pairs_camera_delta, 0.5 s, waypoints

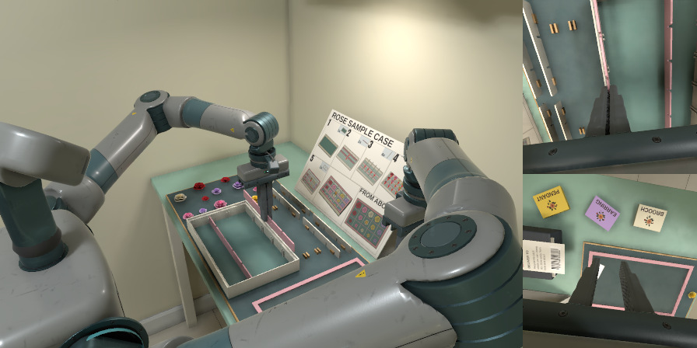R 290 185 773, 5 87 49, -89 27 -38, 34. L 14 115 1087, 6 87 50, -89 27 -37, 2. Base. Camera 727, -5 -87 -49

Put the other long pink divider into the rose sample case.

R: position x=+0 y=+0 z=+0 | L: position x=-51 y=+28 z=-14 rotation rx=-0.4 ry=-0.5 rz=+0.5 grip=-2 | base forward=+0 left=+0 turn_left=+0.0
